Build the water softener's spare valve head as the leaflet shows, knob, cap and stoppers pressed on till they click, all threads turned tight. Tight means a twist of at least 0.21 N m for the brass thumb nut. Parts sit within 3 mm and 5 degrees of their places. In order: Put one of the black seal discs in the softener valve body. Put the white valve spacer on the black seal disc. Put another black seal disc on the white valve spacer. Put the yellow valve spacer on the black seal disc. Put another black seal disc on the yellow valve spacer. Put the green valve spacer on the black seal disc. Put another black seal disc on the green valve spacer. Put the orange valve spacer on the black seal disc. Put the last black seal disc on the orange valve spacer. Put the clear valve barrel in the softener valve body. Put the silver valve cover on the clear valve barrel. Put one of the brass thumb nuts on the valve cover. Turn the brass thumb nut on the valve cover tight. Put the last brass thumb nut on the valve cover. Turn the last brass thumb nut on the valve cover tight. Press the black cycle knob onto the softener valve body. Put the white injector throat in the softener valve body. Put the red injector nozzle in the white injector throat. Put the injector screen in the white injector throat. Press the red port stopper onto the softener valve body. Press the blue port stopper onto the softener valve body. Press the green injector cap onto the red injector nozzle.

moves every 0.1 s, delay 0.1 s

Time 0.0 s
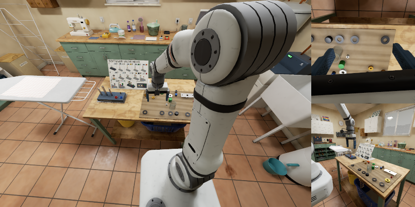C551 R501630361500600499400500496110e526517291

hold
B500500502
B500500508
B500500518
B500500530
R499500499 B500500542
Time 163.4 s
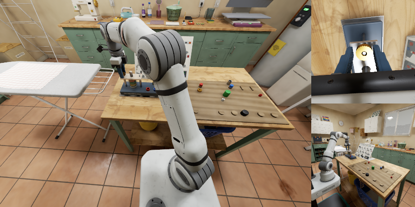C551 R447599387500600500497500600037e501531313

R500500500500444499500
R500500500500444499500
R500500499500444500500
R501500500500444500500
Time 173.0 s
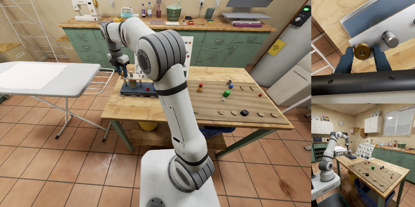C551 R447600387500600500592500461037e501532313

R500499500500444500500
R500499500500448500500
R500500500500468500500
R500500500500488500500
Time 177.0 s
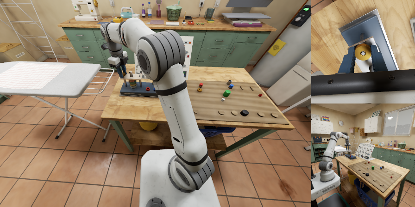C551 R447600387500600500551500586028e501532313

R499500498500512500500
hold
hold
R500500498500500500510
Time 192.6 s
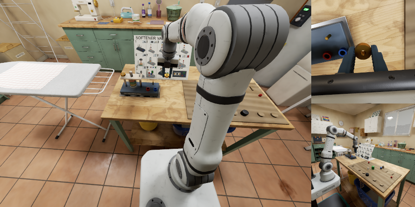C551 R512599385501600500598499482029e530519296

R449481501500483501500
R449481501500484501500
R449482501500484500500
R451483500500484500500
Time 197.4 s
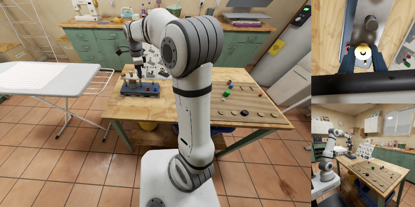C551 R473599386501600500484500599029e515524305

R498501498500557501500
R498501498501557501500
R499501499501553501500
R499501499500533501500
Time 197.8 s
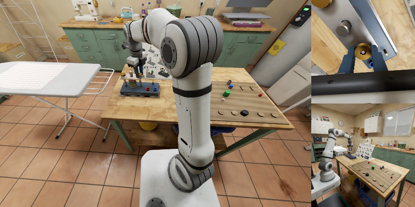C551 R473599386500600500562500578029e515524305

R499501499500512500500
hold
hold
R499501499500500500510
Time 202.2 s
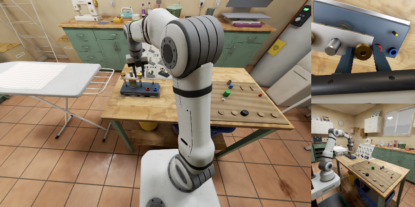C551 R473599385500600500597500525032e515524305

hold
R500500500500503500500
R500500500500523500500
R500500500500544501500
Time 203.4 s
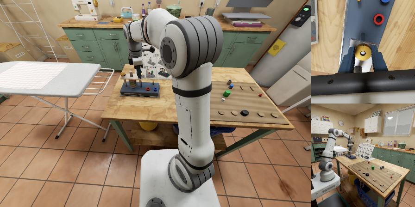C551 R473599386500600500514500401029e515524305

R502499498500556500500
R502499498500556500500
R502499497500556500500
R502499497500556500500
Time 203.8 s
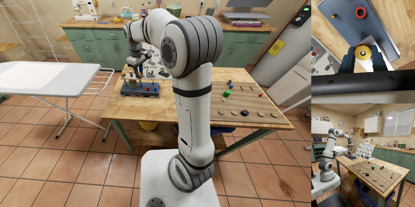C551 R473599386500600500436500423029e515524305

R501499497500556500500
R501499497500556500500
R501499497500556500500
R501499496500556501500
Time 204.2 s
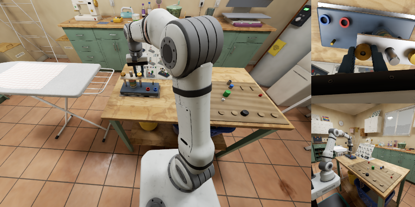C551 R473600386500600501400500496029e515524305

R500499496500556501500
R500499496499556501500
R500499497499556501500
R499499497500556501500
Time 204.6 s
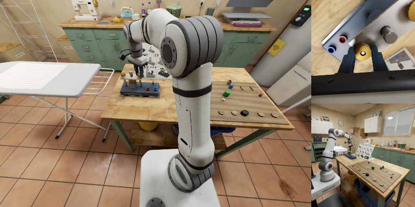C551 R473600386501600500430500572029e515524305

R499499497500556501500
R499499497500556501500
R499499498501556501500
R499499498501556501500
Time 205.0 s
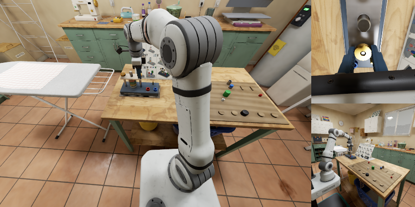C551 R473600386501600499507501600029e515524305

R499499498501556501500
R499499499501552501500
R499499499501532500500
R499498499501512500500
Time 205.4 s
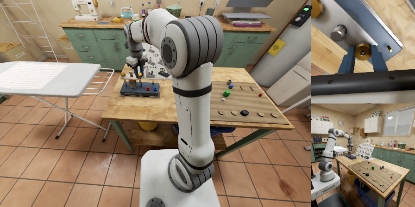C551 R473600386500600500574500567029e515524305

hold
hold
R499498499500499500510
R499498499500499500508
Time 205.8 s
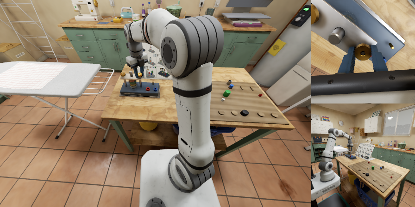C551 R473600385500600500578500563029e515524305

hold
hold
R500500500500496500500
R500500500500477500500
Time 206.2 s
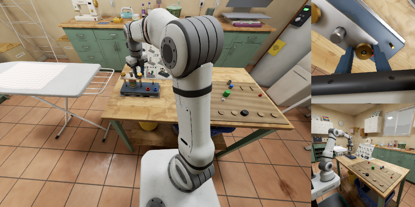C551 R473599385500600500577500564037e515524305

R500500500500456500500
R501500500500446500500
R501500500500444500500
R500500500500444499500
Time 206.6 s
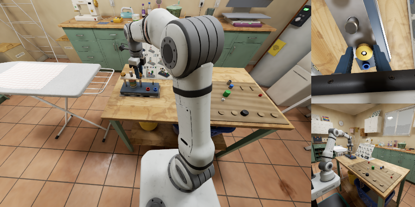C551 R473599385500600500523500597037e515524305

R500500500500444499500
R500500500500444500500
R500499500500444500500
R500499500500444499500
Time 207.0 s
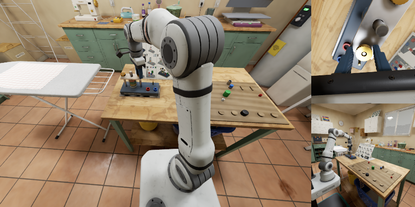C551 R473599385500600500443500582037e515524305

R500500500499444499500
R500500500499444499500
R500500500500444500500
R500500499500444500500
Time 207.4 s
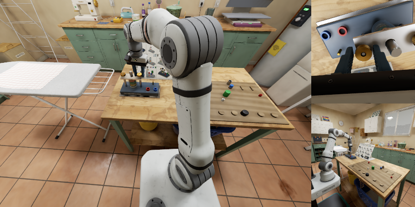C551 R473599386500600500401500513037e515524305

R500500499500444500500
R500500500500444499500
R500499500500444499500
R500500500500444499500
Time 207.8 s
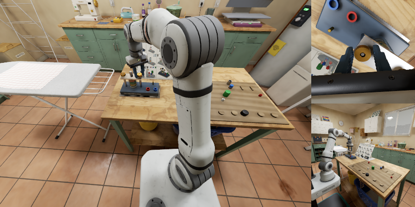C551 R473599385500600500424500435037e515524305

R500500500500444500500
R500500500499444500500
R500499500500444499500
R500500500500444499500
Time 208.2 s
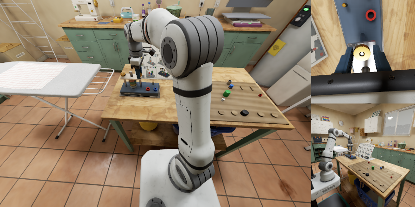C551 R473599385500600500498500400037e515524305

R500500499500444500500
R500500500500444500500
R500499500500444500500
R500499500500444499500
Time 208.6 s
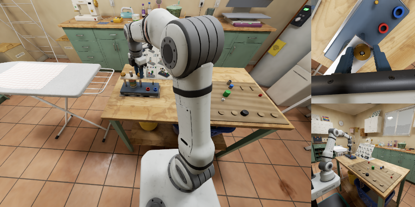C551 R473599385500600500573500431037e515524305

R501500500500444499500
R500500500500444500500
R500500500500448500500
R500500500500467500500
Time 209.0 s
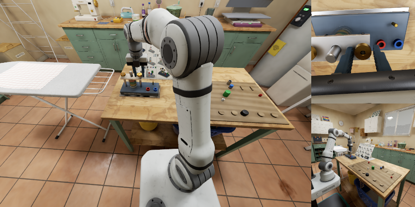C551 R473599385500600500600500507037e515524305

hold
hold
hold
R500500500500500500463
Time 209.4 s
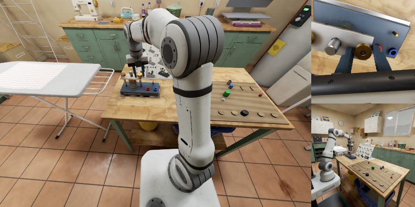C551 R473599385500600500596500526037e515524305

hold
hold
hold
R500500500500513500500
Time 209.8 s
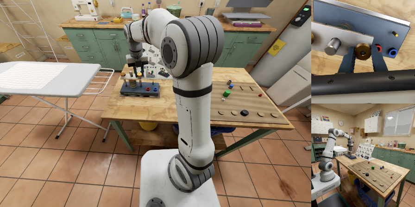C551 R473599386500600500596500527029e515524305

R500500500500535500500
R500500500500550500500
R500500500500555500500
R501500500500556500500
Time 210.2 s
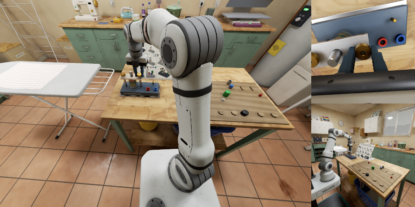C551 R473599386500600500596500473029e515524305

R501500500500556501500
R501500499501556501500
R501500499501556500500
R502500499500556500500
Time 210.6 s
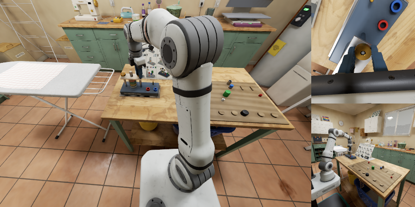C551 R473600386500600500544500410029e515524305

R502500499500556500500
R502500498500557500500
R502500498500556500500
R502500498500556500500
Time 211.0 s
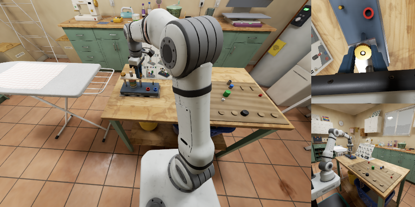C551 R473600386500600500463500407029e515524305

R502500497500556500500
R502500497500556500500
R501500497500556500500
R501500497499556501500
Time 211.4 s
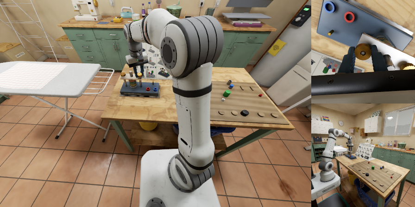C551 R473600386500600501406500465029e515524305

R501500496499556501500
R500500497500556501500
R500500497500556501500
R500500497500556501500
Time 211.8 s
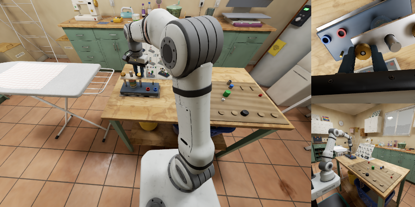C551 R473600386500600501411500546029e515524305

R499500497500556501500
R499500497500556501500
R499500497500556501500
R499500498500556501500
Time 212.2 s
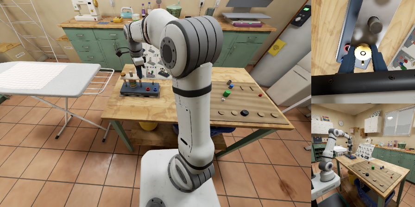C551 R473600386501600500475500597029e515524305

R499500498501556501500
R499500498501556501500
R499500498501556501500
R499500499500544500500
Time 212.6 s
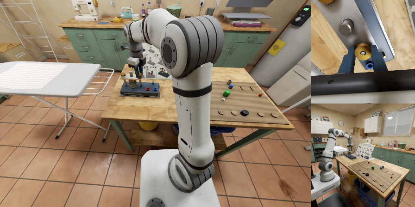C551 R473600386500600500555500583029e515524305

R499500499500522500500
hold
hold
R499500499500499500510
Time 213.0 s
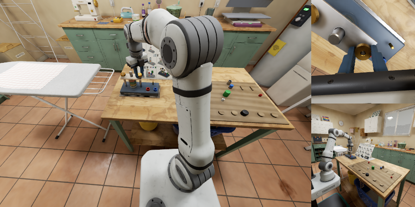C551 R473600386500600500578500563029e515524305

R499500499500499500508
hold
hold
R500499500500496500500
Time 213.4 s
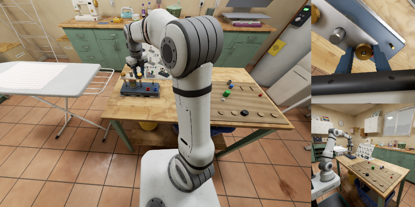C551 R473600385500600500577500563037e515524305

R501499500500478500500
R500500500500459500500
R500500500500450500500
R500500500500448500500
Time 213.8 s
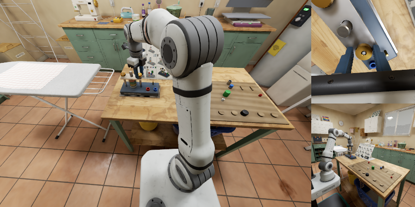C551 R473600385500600500545500589037e515524305

R500500500500447499500
R500500500500447499500
R500500500500448500500
R501499500499448500500
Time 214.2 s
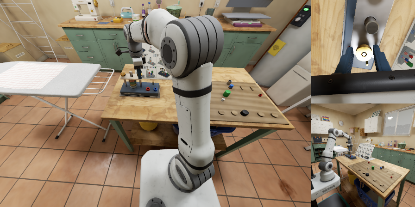C551 R473600385500600500469500595037e515524305

R500499500499448499500
R500500500500448499500
R500500499500448500500
R500500499500448500500
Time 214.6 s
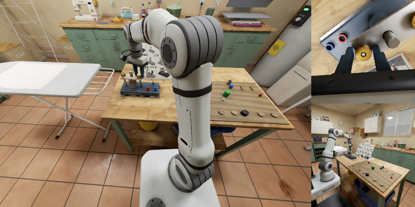C551 R473600385500600500411500546037e515524305

R500500500500448500500
R500500500500448499500
R500499500500448499500
R500500500499447499500
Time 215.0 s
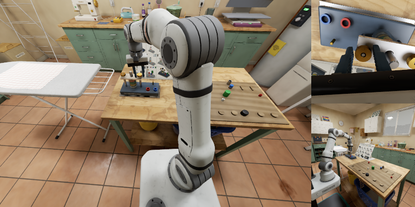C551 R473600385500600500404500470037e515524305

R500500500499447500500
R500500500500448500500
R500500500500448500500
R500500500500448499500
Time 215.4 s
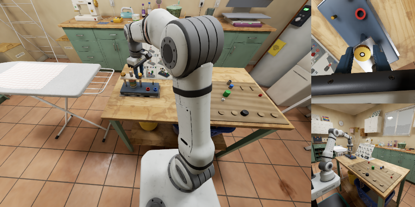C551 R473600385500600500453500411037e515524305

R500500500500448499500
R500499499500448500500
R500499500500448500500
R500500500500448500500
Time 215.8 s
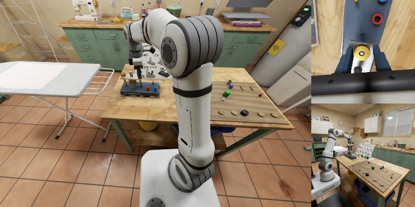C551 R473600385500600500529500404037e515524305

R500500500500448499500
R501500500500448499500
R500500500500447500500
R500500500500447500500
